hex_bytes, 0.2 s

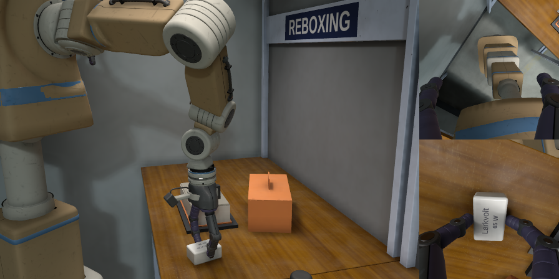R -22 428 776, 0 100 0, -47 0 88, 42, tips 0 -29 146, 0 29 147. L -413 35 1230, 0 100 0, 80 0 -60, 126, tips 0 75 146, 0 -74 147. Base. Camera 459, -1 24 97, 100 2 0

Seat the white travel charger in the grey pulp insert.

800800800800800800CF980089A7C38007137AB800800800800800800000800800800800800800800800800
